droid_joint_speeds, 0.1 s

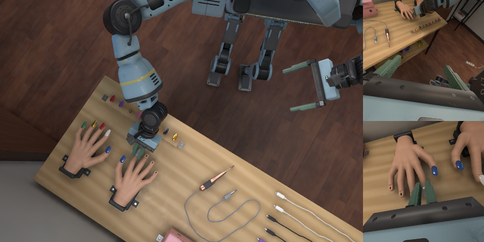R joints -37 132 42 93 -130 46 91, 673 -421 50, 65 -28 -71, -38 -92 2, 12. L joints 108 42 -48 131 -87 74 17, 404 49 269, 21 -72 -66, -95 -31 4, 110. Torso joints 348. Camera 684 -252 1069, -16 -2 -99, -16 99 0

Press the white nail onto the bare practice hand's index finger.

[-0.07, 0.02, -0.01, -0.07, -0.03, -0.06, 0.02, 1.00, 0.00, -0.01, -0.01, -0.02, 0.00, 0.00, -0.01, 0.00, -0.001]
